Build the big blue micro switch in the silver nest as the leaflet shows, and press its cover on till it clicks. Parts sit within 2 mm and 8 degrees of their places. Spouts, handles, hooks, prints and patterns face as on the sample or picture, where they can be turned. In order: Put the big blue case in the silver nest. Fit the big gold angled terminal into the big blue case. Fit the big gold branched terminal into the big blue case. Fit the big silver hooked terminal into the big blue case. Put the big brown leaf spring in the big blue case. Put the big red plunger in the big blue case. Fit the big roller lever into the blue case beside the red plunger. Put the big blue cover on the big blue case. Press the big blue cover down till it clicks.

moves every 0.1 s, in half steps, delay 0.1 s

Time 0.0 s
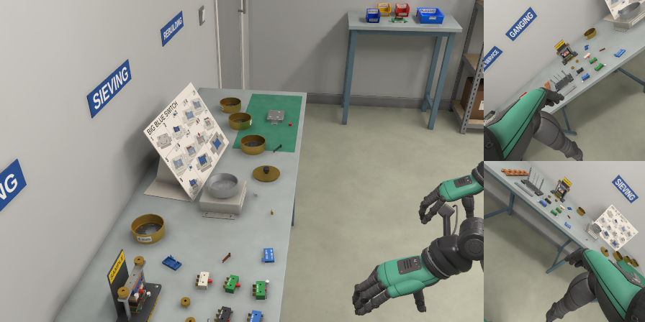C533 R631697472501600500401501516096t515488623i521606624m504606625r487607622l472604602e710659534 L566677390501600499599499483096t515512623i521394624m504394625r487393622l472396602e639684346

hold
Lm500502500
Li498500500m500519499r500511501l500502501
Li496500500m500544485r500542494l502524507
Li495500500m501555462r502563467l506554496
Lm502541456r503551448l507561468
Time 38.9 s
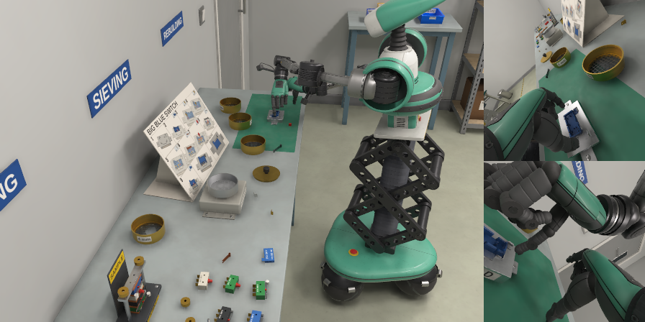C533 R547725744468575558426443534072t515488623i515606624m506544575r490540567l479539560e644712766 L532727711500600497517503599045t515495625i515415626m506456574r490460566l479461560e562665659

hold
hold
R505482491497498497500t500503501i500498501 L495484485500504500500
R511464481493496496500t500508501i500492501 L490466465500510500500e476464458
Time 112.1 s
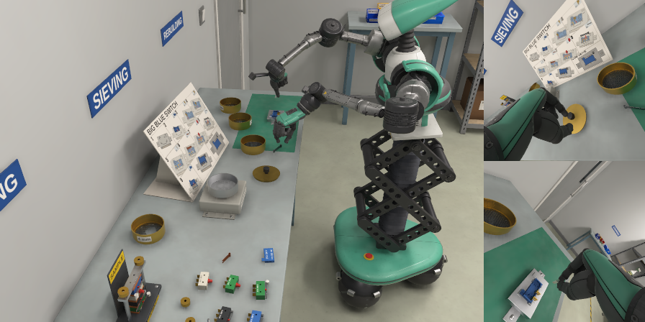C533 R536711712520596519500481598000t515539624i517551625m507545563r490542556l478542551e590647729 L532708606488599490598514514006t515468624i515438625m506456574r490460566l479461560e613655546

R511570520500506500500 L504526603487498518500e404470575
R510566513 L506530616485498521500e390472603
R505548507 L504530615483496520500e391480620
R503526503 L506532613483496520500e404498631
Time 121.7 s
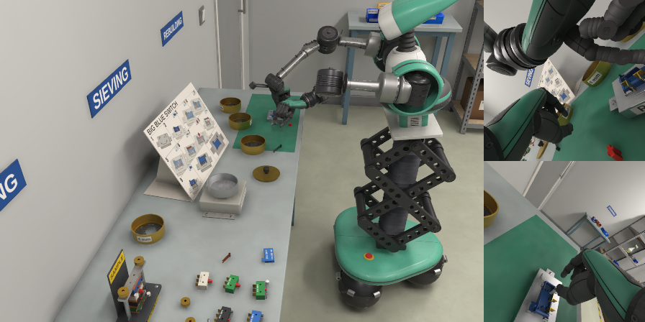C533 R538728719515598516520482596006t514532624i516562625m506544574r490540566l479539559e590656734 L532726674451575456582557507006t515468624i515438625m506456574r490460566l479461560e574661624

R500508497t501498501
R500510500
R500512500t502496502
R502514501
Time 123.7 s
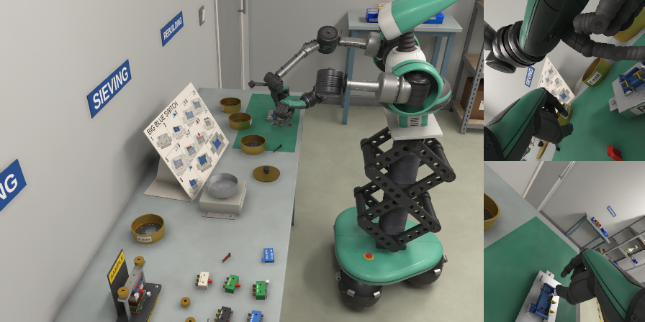C533 R537727720515598516520481596007t515531625i516562625m506544574r490540566l479539560e590656733 L532726674451575456582557507006t515468624i515438625m506456574r490460566l479461560e574661624

R501510498
R501510498
R501510498
hold
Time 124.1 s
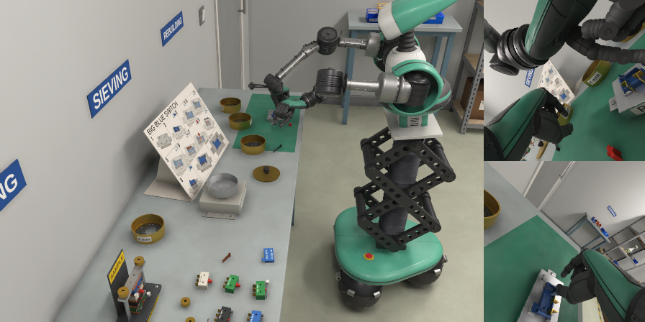C533 R537729720515598516520481596005t515533624i516562625m506544574r490540566l479539560e589657733 L532726674451575456582557507006t515468624i515438625m506456574r490460566l479461560e574661624

R501502498
R500492500t500497500
R500482500t500496500
R500476500
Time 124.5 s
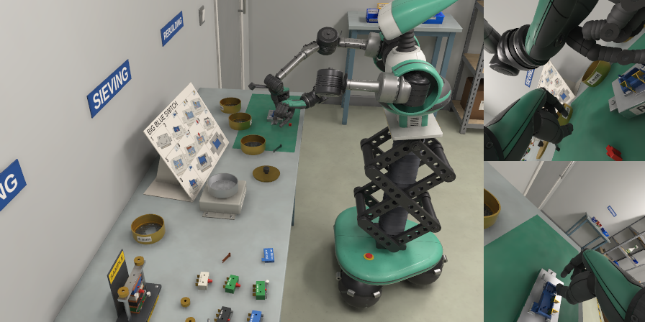C533 R537729719515598516520482596006t515532624i516562625m506544574r490540566l479539560e589657733 L532726674451575456582557507006t515468624i515438625m506456574r490460566l479461560e574661624

R503476500t500499500e502482501
R503484500t500501500
hold
hold
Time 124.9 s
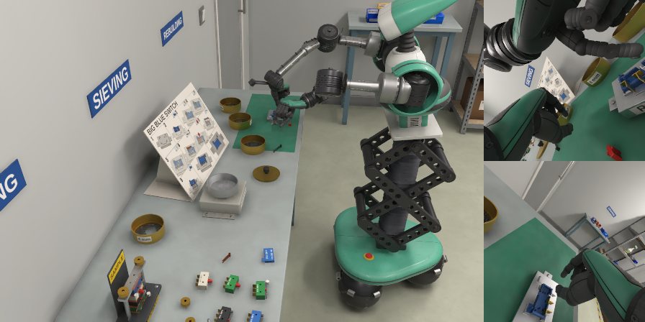C533 R537725719515598516520482596007t515531624i516562625m506544574r490540566l479539560e590654734 L532726674451575456582557507006t515468624i515438625m506456574r490460566l479461560e574661624

hold
R499504492t500504500i501495500
R500508484
R501512480t499504500i500495500
R500512482t500504500i500495500
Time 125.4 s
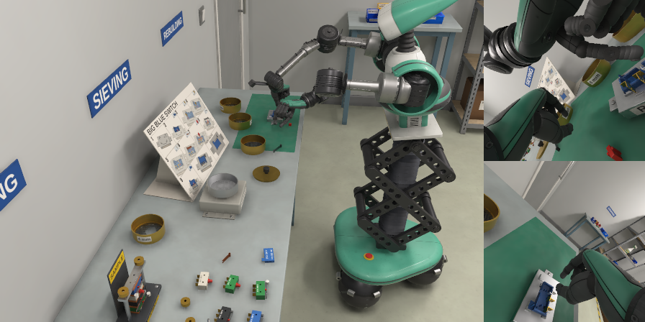C533 R537726718515598516520481596002t515534624i516559626m506544574r490540566l479539560e589655732 L532726674451575456582557507006t515468624i515438625m506456574r490460566l479461560e574661624

R500510487t500504500i500495500
R501510493t500504500i501495500
R501510498t500504500i501496499
R500510500t500504500
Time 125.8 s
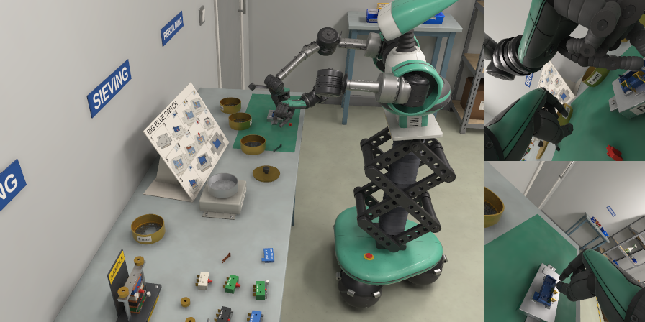C533 R537728715515598516520481596000t515538624i516553626m506544574r490540566l479539560e589657730 L532726674451575456582557507006t515468624i515438625m506456574r490460566l479461560e574661624

R500508500t500502500
R500508500t500503499i500495499m500500499r500500499l500500499
R499510502t501507497i501490497m500500497r500500497l500500497
R499510502t501506498i501491497l501500497
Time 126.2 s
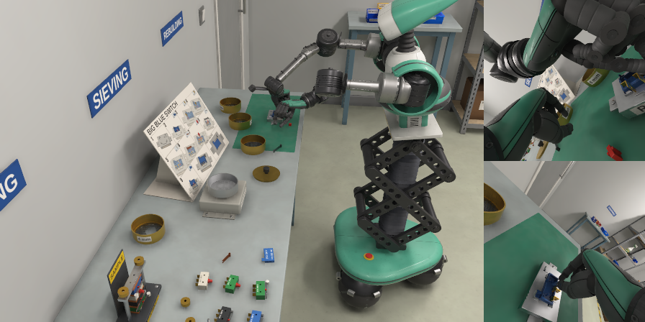C533 R537730715515598516520481596000t514541624i517553626m506544574r490540566l479539559e589658730 L532726674451575456582557507006t515468624i515438625m506456574r490460566l479461560e574661624

R499510502m500500497r500500497
R499512502i501493498m500500497r500500497l501501498
Rm500500497l500500498
R500510503m500500497r500500497l500500498
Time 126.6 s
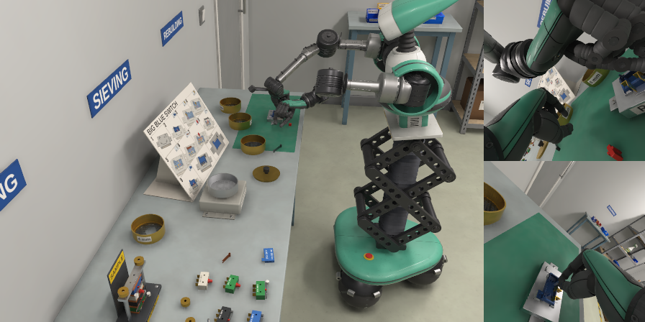C533 R537730715515598516520481596000t513543623i517550625m506544570r490540562l479540556e589659729 L533726674451575456582557507006t515468624i515438625m506456574r490460566l479461560e574661624

R500502503
R502490501
R500480500m500501498r499501499l500501499
R500472500t503505498
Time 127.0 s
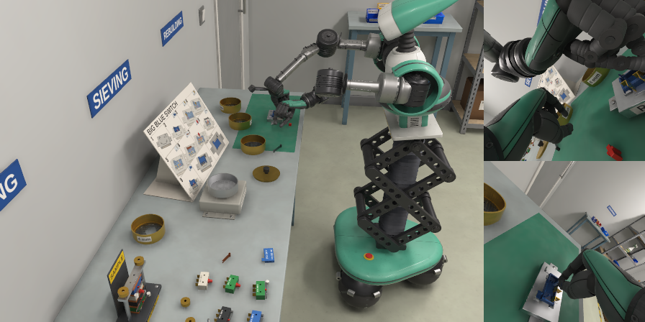C533 R537730715515598516520481596000t513542624i517550625m506544567r491540560l479540554e589658730 L532726674451575456582557507006t515468624i515438625m506456574r490460566l479461560e574661624

R501478498t503506498i501492497r500501499l500501499
Rt503507498m500500498r500501498l500501498
hold
Rm500500498r500501498
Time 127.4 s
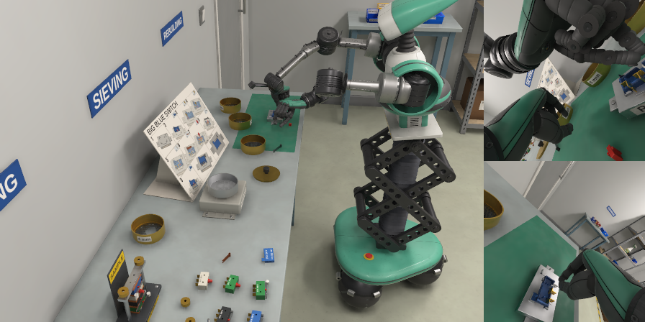C533 R537726715515598516520481596000t512541624i517550625m506545565r490541558l478541553e589656731 L532726674451575456582557507006t515468624i515438625m506456574r490460566l479461560e574661624

R500496503 L500498497
R507484514500496500500t503504499i500497499m500500502r500500501l501499501e507476516 L503490479
R511470528500488500500t503496499i500506500m500499507r500499506l501499504 L503482453
R516462546499472502500t503490500i499512500m500500508r500499505l500499505 L505478417504504498500
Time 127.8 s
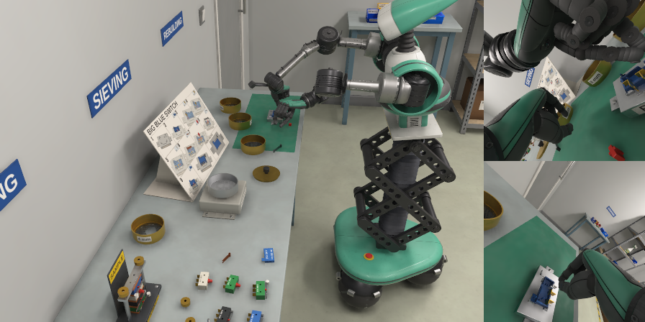C533 R537725716515598516519481596000t512541624i517550625m506545564r490542557l478541552e589655732 L532725673451575456582557507006t515468624i515438625m506456574r490460566l479461560e574660622

R523464559499456502500i499512500m500500506l500499504 L507482390507508495500e504456382
R526468565499448502500m500500505r500500502 L508484377507510492500e517452364
R525472563499444502500r500500502l500500502 L508486377507512492500e532456361
R524478561497444500500l500500502 L508488377508512491500e550472353
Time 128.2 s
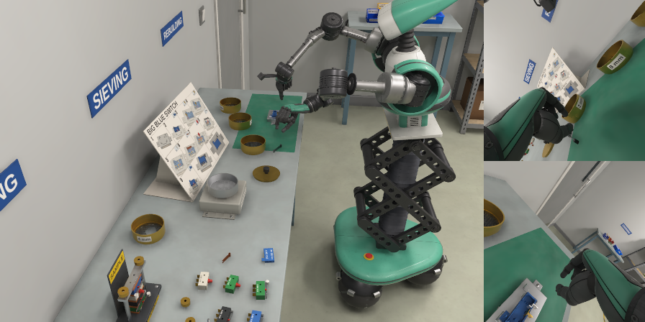C533 R541718728509598518492483598007t515531624i516562625m506544572r490541562l478540557e597643748 L533722652451578461584554505006t515468624i515438625m506456574r490460566l479461560e574652600

R523478559497444500500r500500502 L508488377508514491500e576504328
R523480559497444500500r500500502 L506490376508514491500e604526323
R524482558497444500500l501500501e590512598 L506490373508512491500
R524482555497446500500r500499501e597538599 L508488377508512491500
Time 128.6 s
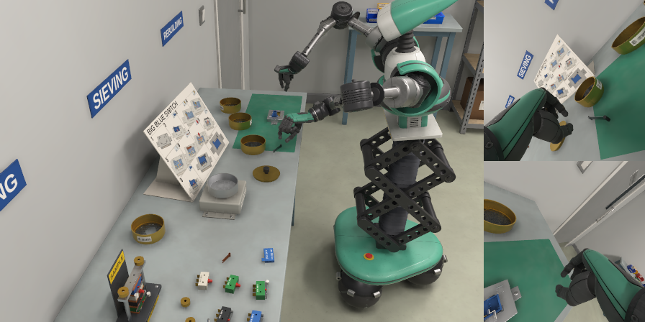C533 R546714740501598518454485587008t515531624i516563625m506544574r490541565l478540559e612637767 L535720627454584471588548499006t515468624i515438625m506456574r490460566l479461560e589651566

R523486556498448499500e600554589 L507492385506514490500
R520486557498450499500l500499500e605558574 L506494392505514491500
R518486555498452499500t500501500 L505494393507512492500e672598447
R518488547500456500500e597548544 L505496386508512491500e654564474
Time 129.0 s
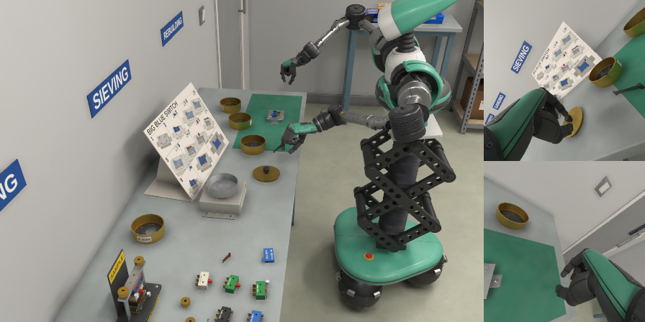C533 R550710751495599515424487564008t515531624i516563625m506544574r490540566l479539559e633647786 L536719604458588480591542492006t515468624i515438625m506456574r490460566l479461560e623663541

R516490537499464502500 L506494376506514490500e630524493
R512500526498476499500 L506498370503514487500
R502496513500488500500 L503492374505516488500
L503496374505516488500
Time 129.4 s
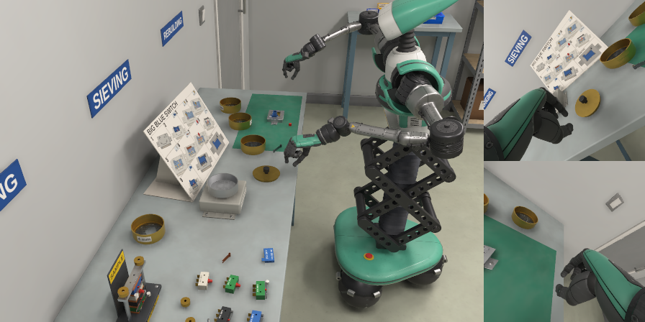C533 R553708759492599512410488542007t515531624i516563625m506544574r490540566l479539559e649655792 L538718580464592488593535485006t515468624i515438625m506456574r490460566l479461560e651672538

L503496374505514488500e529482503
Re497504500 L503496374505514485500e509492502
L505496375505516485500e497502500
L506498379505516485500e481510497
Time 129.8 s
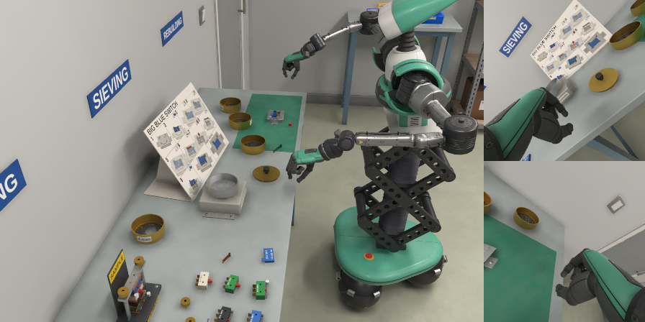C533 R553708759491599512409487540007t515532624i516563625m506544574r490540566l479539559e650655792 L539717553472596496593527476006t515468624i515438625m506456574r490460566l479461560e658669539

L504494379503516487500e466508497
L506498379505518485500e449502495
L508500377503518484500e434494496
L504498390502514486500
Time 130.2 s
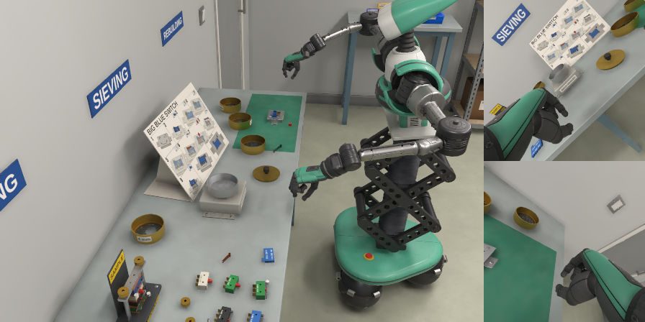C533 R553708759492599512409487541007t515532624i516563625m506544574r490540566l479539559e650656792 L541717529481598503592519465006t515468624i515438625m506456574r490460566l479461560e651670538

L503498413501510490500
L503500444498506493500
L501500474498502496500
hold
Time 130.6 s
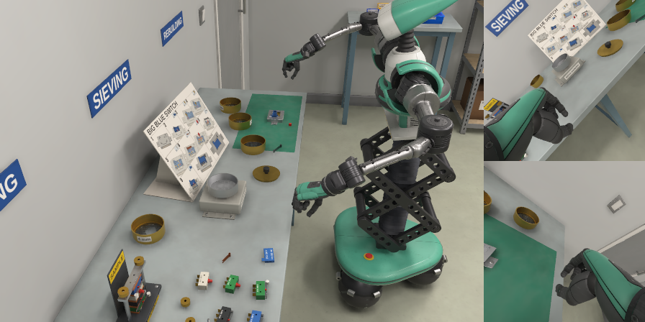C533 R553708759492599512409487541007t515532624i516563625m506544574r490540566l479539559e650656792 L541717511488599506590513457006t515468624i515438625m506456574r490460566l479461560e638667538

hold
hold
L501500498 B502502500
B507506500
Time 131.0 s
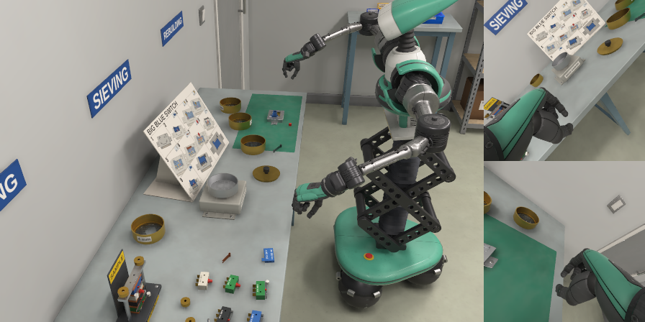C533 R553708759492599512409487541007t515532624i516563625m506544574r490540566l479539559e650656792 L541717510489599505590512457006t515468624i515438625m506456574r490460566l479461560e637667538

B514512499
B522518498
B529524497
B535528497
